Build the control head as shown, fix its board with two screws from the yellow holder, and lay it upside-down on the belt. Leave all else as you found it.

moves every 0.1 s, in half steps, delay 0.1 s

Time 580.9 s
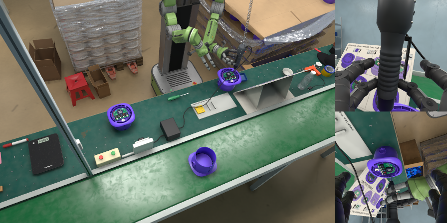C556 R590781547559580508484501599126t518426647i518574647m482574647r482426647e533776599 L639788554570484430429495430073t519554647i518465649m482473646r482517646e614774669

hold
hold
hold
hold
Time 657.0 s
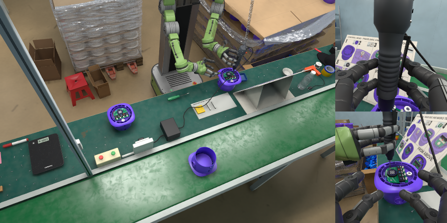C556 R604802544592531524526498404087t518449647i518551647m482521647r482479647e529773603 L639790554571495429429494430036t519525651i518473649m482473645r482516646e615777672

hold
hold
hold
hold
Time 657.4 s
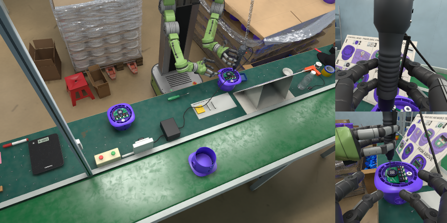C556 R604802544592531524526498404087t518449647i518551647m482521647r482479647e529773603 L639790554571495429429494430036t519525651i518473649m482473645r482516646e615777672

hold
hold
hold
hold
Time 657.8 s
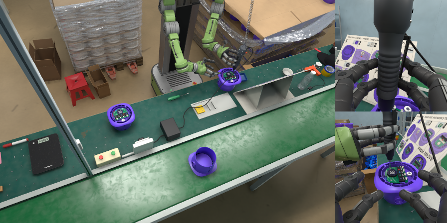C556 R604802544592531524526498404087t518449647i518551647m482521647r482479647e529773603 L639790554571495429429494430036t519525651i518473649m482473645r482516646e615777672

hold
hold
hold
hold
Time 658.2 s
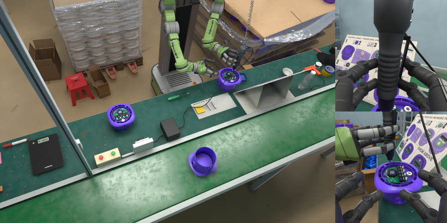C556 R604802544592531524526498404087t518449647i518551647m482521647r482479647e529773603 L639790554571495429429494430036t519525651i518473649m482473645r482516646e615777672

R501500502 L501504502
R501502502
L501506502
hold
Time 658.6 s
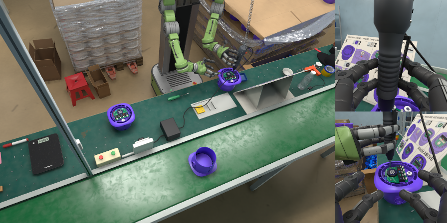C556 R604802544592531524526498404087t518449647i518551647m482521647r482479647e529773603 L640790554571495429429494430036t519525651i518473649m482473645r482516646e615777672

R501500502
hold
hold
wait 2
R499500503e499504503 L500506504e501506502
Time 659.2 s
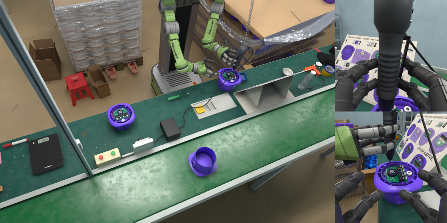C556 R604802544592531524526498404087t518449647i518551647m482521647r482479647e529773603 L640790554571495429429494430036t519525651i518473649m482473645r482516646e615777671

hold
hold
hold
hold
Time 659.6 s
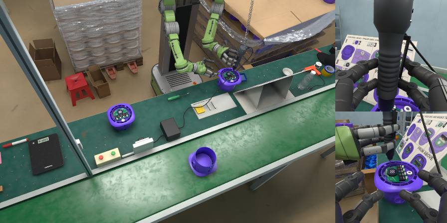C556 R604803544592531524526498404087t518449647i518551647m482521647r482479647e529774603 L639790554570495429429494430036t519525651i518473649m482473645r482516646e615777672

L501500502
L501494502
L500488504
L499480503
L499478503
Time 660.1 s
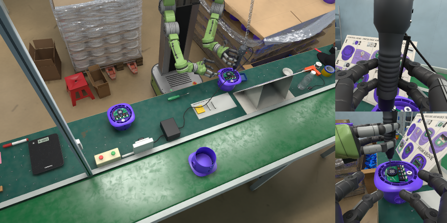C556 R604803544592531524526498404087t518449647i518551647m482521647r482479647e529774603 L640789554570495429429494430036t519525651i518473649m482473645r482516646e615777672

L499478503
L501486502
hold
hold
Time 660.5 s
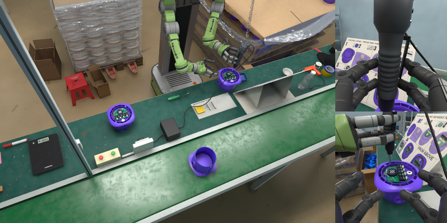C556 R604803544592531524526498404087t518449647i518551647m482521647r482479647e529774603 L640785554570495429429494430036t519525651i518473649m482473645r482516646e615776672

hold
hold
Lt500496498i500492500
Lt500525498i500485499
L499498503i500484499
